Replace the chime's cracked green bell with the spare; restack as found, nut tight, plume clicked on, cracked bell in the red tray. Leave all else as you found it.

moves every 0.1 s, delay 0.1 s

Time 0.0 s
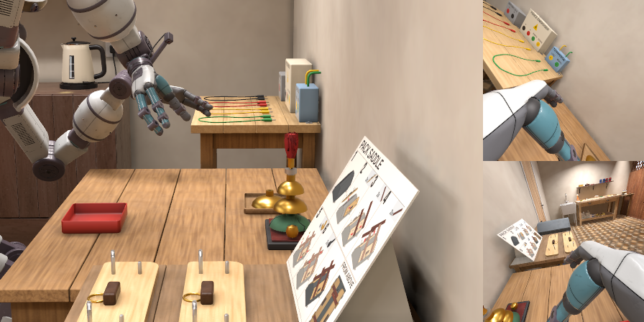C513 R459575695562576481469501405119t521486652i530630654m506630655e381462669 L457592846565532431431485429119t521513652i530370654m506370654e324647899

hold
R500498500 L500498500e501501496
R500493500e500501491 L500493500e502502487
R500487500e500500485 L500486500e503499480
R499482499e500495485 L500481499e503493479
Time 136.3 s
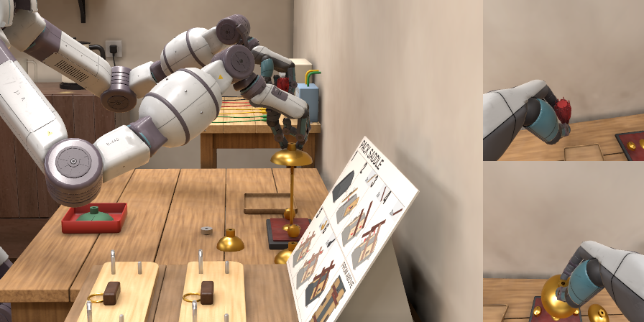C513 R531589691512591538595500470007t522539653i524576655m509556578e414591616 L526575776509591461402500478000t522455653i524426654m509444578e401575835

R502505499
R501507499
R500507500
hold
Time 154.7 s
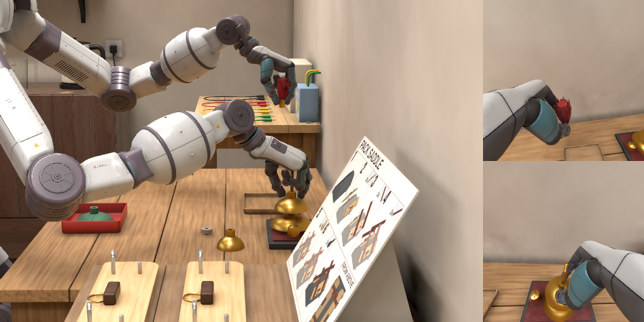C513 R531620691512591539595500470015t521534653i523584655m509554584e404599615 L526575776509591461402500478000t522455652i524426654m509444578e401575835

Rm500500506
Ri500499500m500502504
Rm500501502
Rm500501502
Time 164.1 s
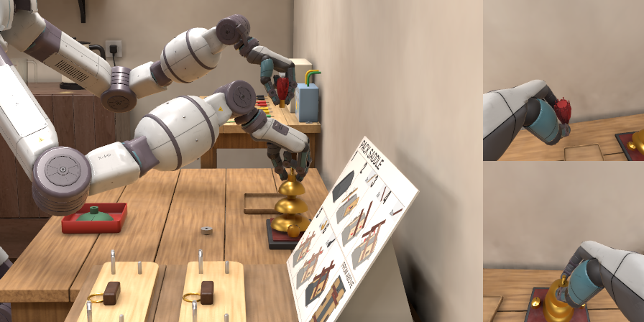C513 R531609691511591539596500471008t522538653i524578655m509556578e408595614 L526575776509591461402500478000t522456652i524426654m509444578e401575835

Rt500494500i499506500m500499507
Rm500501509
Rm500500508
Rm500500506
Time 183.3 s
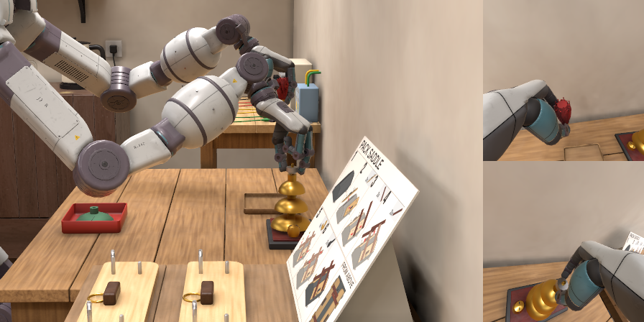C513 R531604691501600500577500437017t521532653i523584654m509554580e421597652 L526575776509591461402500478000t521456652i524426654m509444578e401575835

R500500500500495500500i500501500m500500507
R500500500500475500500i500502500m500499509
R500500499500454501500t501500500m499500507
R500500498500444500500m499500503
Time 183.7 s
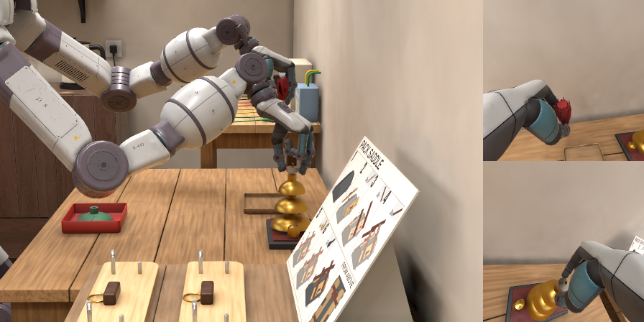C513 R532604692500600499586499449020t521529653i523586654m509554587e420598648 L526576776509591460402500478000t521456652i524426654m509444578e401575835

R500499498501443500500m500500503e494488446
R500500500502443500500m500501502
R501499500502445501500
R501499500502447501500
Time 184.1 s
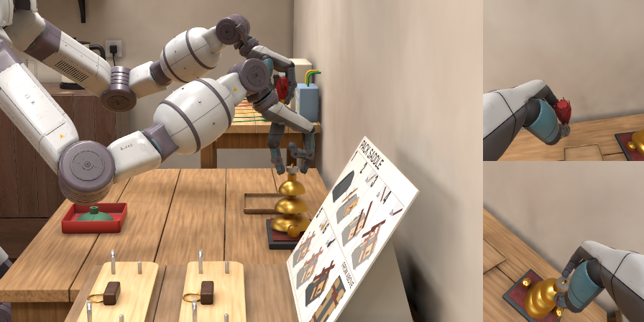C513 R531604691500600498596501527020t521529653i523587655m509554592e418593627 L526575776509591461402500478000t521456652i524426654m509444578e401575835

R501499500503449501500m500500501
R501499500503450501500t500503500i500497500
R500499501502450501500t500504500i500496500e529467501
R500499501501448501500e536455501
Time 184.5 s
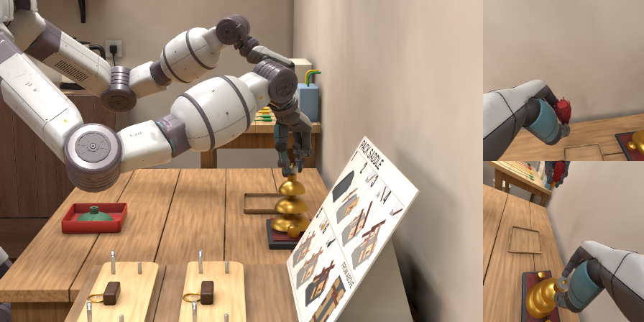C513 R532604691501600499544501590019t521531653i523586655m509554593e428579620 L526575776509591461402500478000t521456652i524426654m509444578e401575835

R501499500501447501500t500503500i500496500
R502499499501446501500t500503500i501496500
R500499502500444501500t500503500i500501500
R500498502499451501500t500503500i500501500
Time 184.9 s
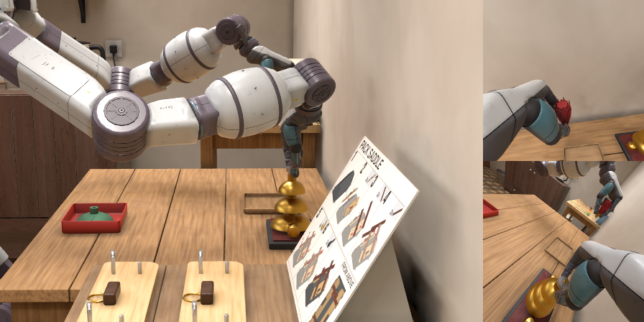C513 R532604691501600500478500598014t522534653i523583655m509554593e440566626 L526575776509592461402500478000t521456652i524426654m509444578e401575835

R500498501499472502500t500503500
Ri500495499m500500499
R499499499t500507498i501490498m500500496
R499499500500508500500e496503490
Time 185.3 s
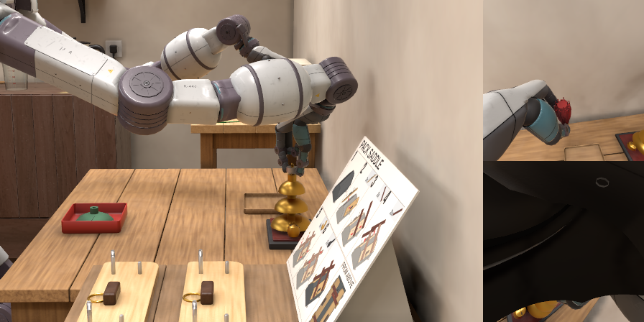C513 R532604692500600500438500578012t521536653i523584655m509554593e449557638 L526576776509591460402500478000t521456652i524426654m509444578e401575835

R500500500500530500500t501506498m500500496
R500499499500548500500t502508498i501492498m500500496
R499499498501555499500t501510498i501491498m500500496
R499499499501555499500t501511497i501489497m500500496e459543466
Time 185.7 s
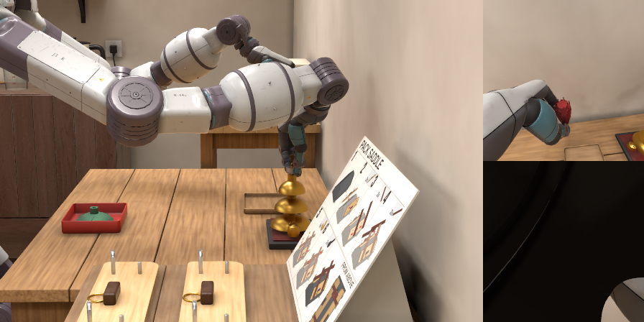C513 R532604692500600499471501596011t521537653i523581654m509554588e442563629 L526576776509591460402500478000t521456652i524426654m509444578e401575835

R500499501501554499500t501512497i502488497m500500496e458553492
R500499500501554499500m500500496e459556510
R500498500501553498500t502513497i502487497m500500496
R499498499500553498500m500500496e472533508 Lt504480493
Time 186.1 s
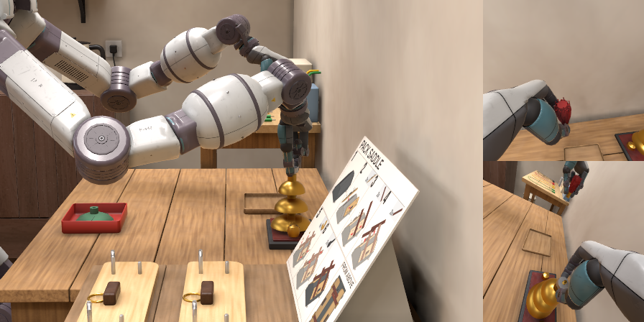C513 R532604692499600500555501583010t521537653i523580654m509555582e423587624 L526575776509591460402500478000t521456652i524426654m509444578e401575835

R499498499500554499500m500501497
R500498500500555499500
R500498501499556499500
R500498501499557499500t501512497i502489497
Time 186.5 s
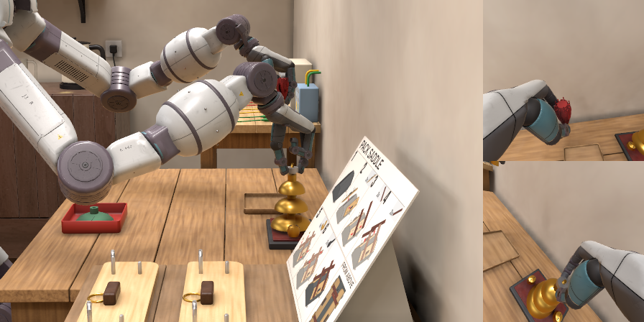C513 R531604691499600501595501530011t522537653i523580655m509555579e417595629 L526575776509591461402500478000t522456652i524426654m509444578e401575835

R500498501498557499500t500506499i500495499
R500498500498557499500t500501500i500501500
R501498501498542499500t501500500
Rt501500500i500502500
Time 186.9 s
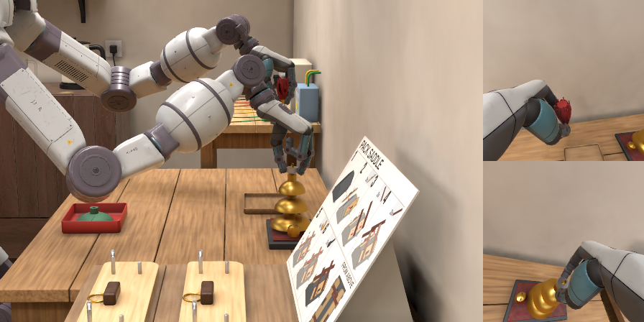C513 R531604692500600502583501444013t521535654i523581655m509555579e419599654 L526575776509591461402500478000t522456652i524426654m509444578e401575835

R501499499498488500500
R500500498498462500500t501499499i500502500e492501459
R500500498499447500500t500495499i499504500m500499502
R500500498501443500500t499494499m500499507
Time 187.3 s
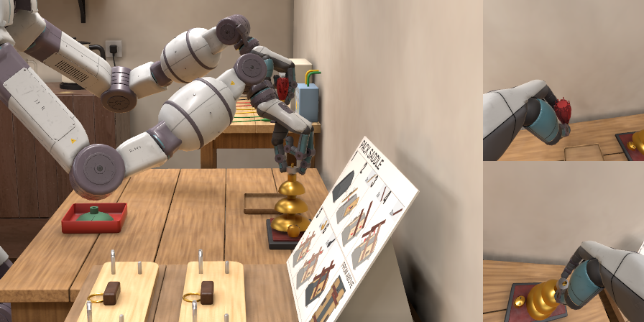C513 R531604692500600499595500468015t522534653i523583655m509555579e418599642 L526576776509591460402500478000t522456652i524426654m509444578e401575835

R500500499502443500500t499496500m500498509
R500500500502444500500m500499509
R501499500502445500500i500501500m500500507
R501499500502446501500m500501504
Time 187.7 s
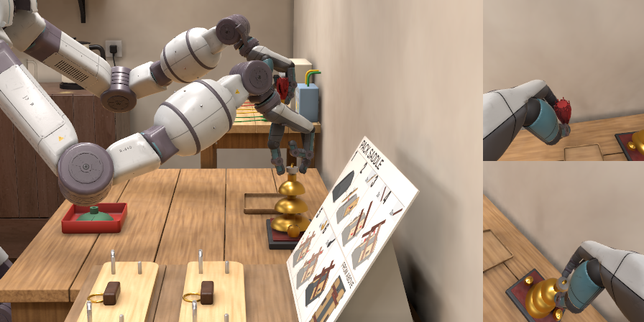C513 R531604691500600498592501538021t521529653i522586655m509553587e418594628 L526575776509591461402500478000t522456652i524426654m509444578e401575835

R501499500502447501500t500503500i500497500m500501503
R501499500502448501500t500505500i500495500e529467498
R501500500502448501500e534461504
R501499500501446501500t500504500i501495500
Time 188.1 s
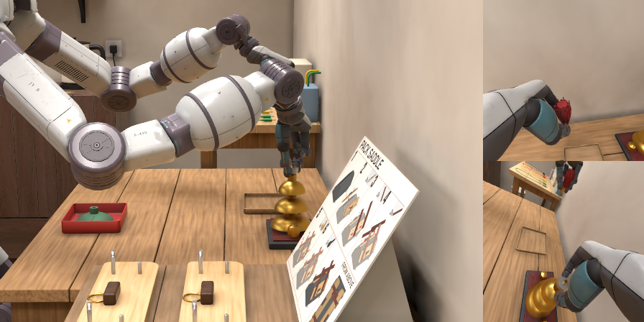C513 R532604691501600498531501595016t521532653i523584655m509554592e431578623 L526575776509591461402500478000t522456652i524426654m509444578e401575835

R501499501501445501500t500503500i501495500
R500500502500444501500t500503500i500499499
R500499500500449501500t500503500
R500497500500468501500t500504500i500501500
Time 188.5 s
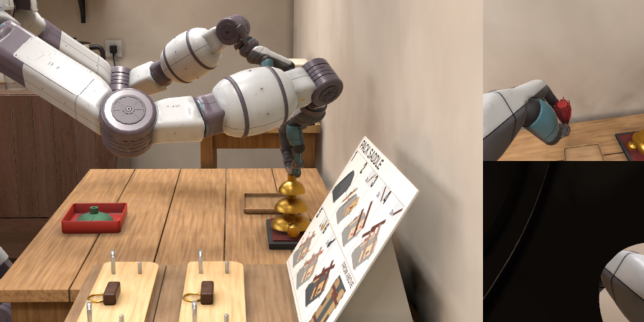C513 R532605692501600500453500588012t522535653i523582655m509554592e446561637 L526576776509592461402500478000t522456652i524426654m509444578e401575835

R500498500499488501500t500501500i501496500
Rt500507498i501490498m500500498
R499500500499505501500t501511496i502485496m500499496
R500500500500526500500t501513496i502485496
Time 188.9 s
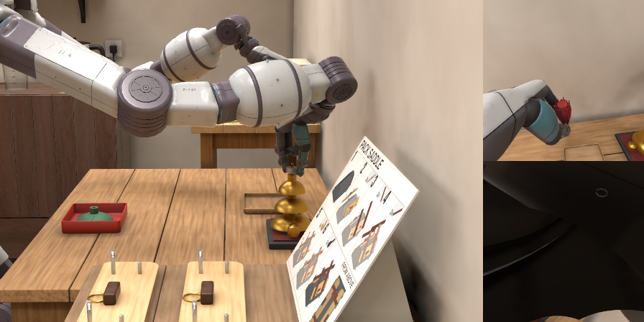C513 R532604692501600500437500578012t522536653i523583655m509554592e448558640 L526575776509591461402500478000t522456652i524426654m509444578e401575835

R500500499500546500500m500500496
R499499497501555500500t502514497m500500496
R499499498501555499500m500500496
R500499500501554499500m500500496e459547485
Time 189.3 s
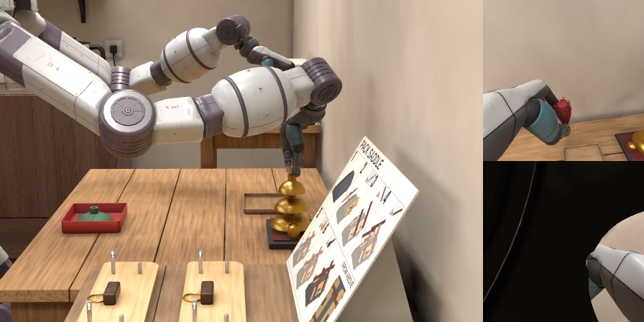C513 R532604692499600499487501599010t520537653i523580654m509554587e438570629 L526575776509591460402500478000t522456652i524426654m509444578e401575835

R500499500501553499500e460550503
R499499499501553499500m500500496
R499499500500553498500e470533507
R499499500500553498500m500501497
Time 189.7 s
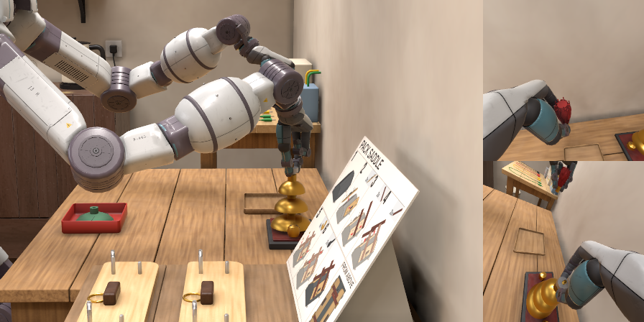C513 R532604691499600500567501574010t521537653i523580654m509554582e420591627 L526575776509591460402500478000t522456652i524426654m509444578e401575835

R499498500500554499500
R500498500499556499500
R500498501499557499500m500501498
R500498501499558499500t502507499i501494499m500500499
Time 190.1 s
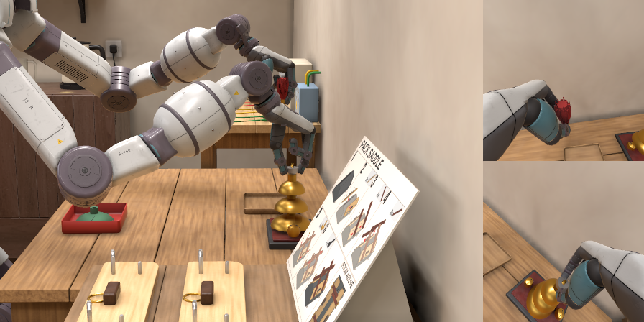C513 R531604691499600501600501504010t521536653i523579654m509555580e416600640 L526575776509591461402500478000t522456652i524426654m509444578e401575835

R500498501498558499500t500501500i500501500m500500501
R501498501498545499500t500500499m500499501
R501498501498523500500t500500499
R500500499498507500500t501500500i500501500
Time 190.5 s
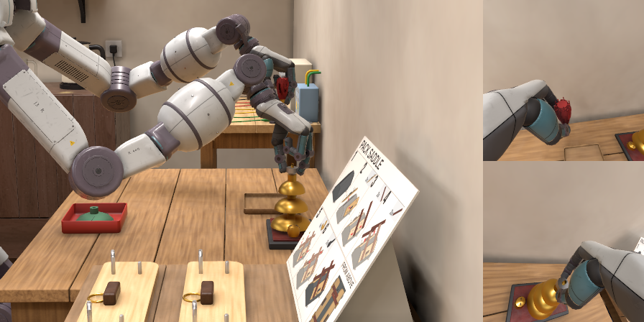C513 R531604692500600502579501439013t520534653i523581655m509555580e418600658 L526575776509591461402500478000t522456652i524426654m509444578e401575835

Rt501500500i500502500
Rt501496500i499505500m500500501
Rt501494500m500499506
Rm500500507
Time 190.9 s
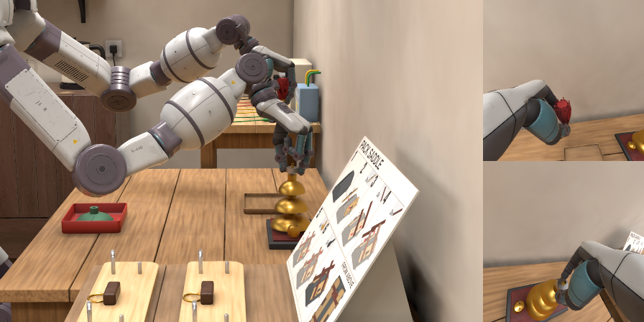C513 R531604691501600500577500437015t521533653i523583655m509555580e418600658 L526575776509591461402500478000t522456652i524426654m509444578e401575835

Rt501498500i500502500m500500508
R500500500500488500500m499500507
R500500500500465500500t500501500m499500506
R500500499500449500500m500500503e490501448
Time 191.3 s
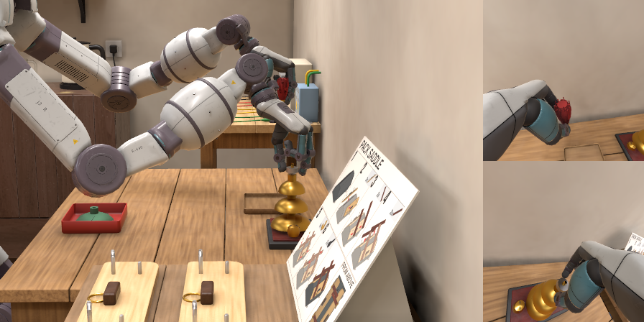C513 R531604692500600500581500442021t522529653i523587655m509554589e418600657 L526576776509591460402500478000t522456652i524426654m509444578e401575835

R500499498500443500500m500501502
R501499499501443500500
R501500500502444500500
R501499500502445501500
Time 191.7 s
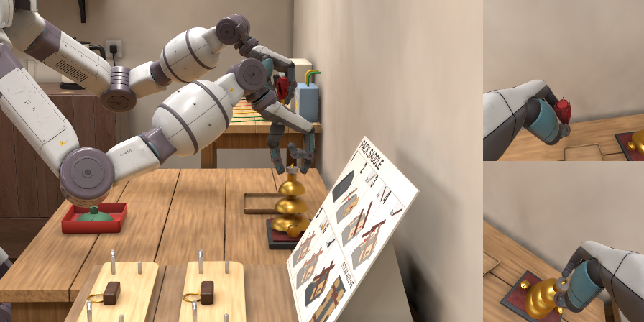C513 R531604691500600498599500515021t522529653i523587655m508554592e416598636 L526575775509591461402500478000t522456652i524426654m509444578e401575835

R501499500502446501500
R501499500503447501500t500502500i500498500
R501500499502448501500t500505500i500496500e527472501
R501499500502448501500
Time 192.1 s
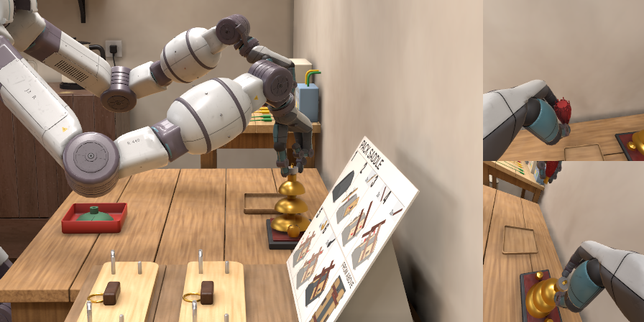C513 R532605691500600498559501581021t522530653i523587655m508555593e423587625 L526575776509591461402500478000t522456652i524426654m509444578e401575835

R501499502501446501500t500504500i500496500
R501499501501443501500t500504500i500501500
R501498501500442501500i500501500
R500498501500446501500t500504500
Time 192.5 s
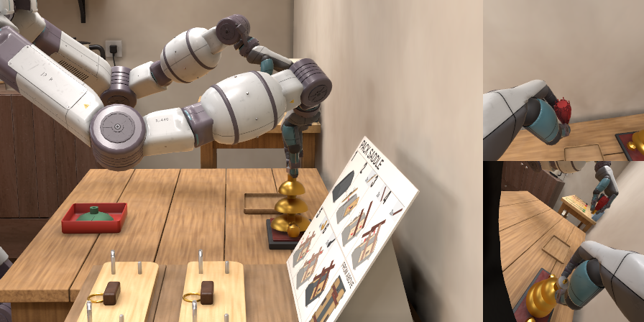C513 R532605691501600500474500597013t522536653i523584655m508555593e442568636 L526575776509592461402500478000t522456652i524426654m509444578e401575835

R500497501500466501500t500504500
R500498501500487501500t500502499i500496499
R500499500499497501500t500508497i501491498m500500497
R500499500499503501500t501513496i502486497m500499496
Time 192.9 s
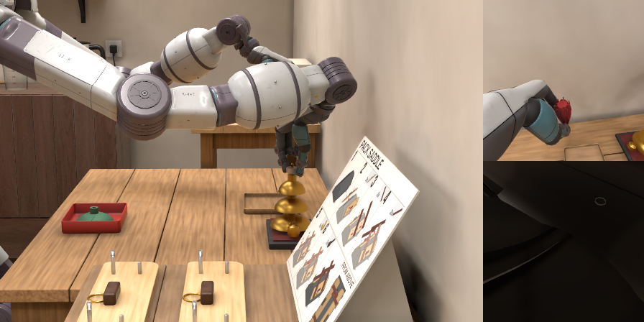C513 R532604692501600501438500578012t522536653i523584654m508555593e448560643 L526576776509591461402500478000t522456652i524426654m509444578e401575835

R500499500499523500500
R500499500500545499500t501508498i501492498m500500496
R499499499501556499500t500507499i500495499m500500496
R499499499501557499500t500508498i500494499m500500496
